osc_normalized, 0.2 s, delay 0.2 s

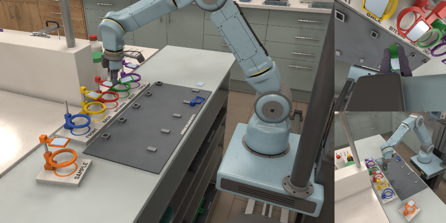R 601 110 1050, 10 0 -99, 70 -71 7, 15. Camera 20 972 1529, 34 -79 -51, -92 -39 -2

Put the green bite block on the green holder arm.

[0.134, -0.195, 0.018, 0.067, -0.040, -0.386, 1.00]
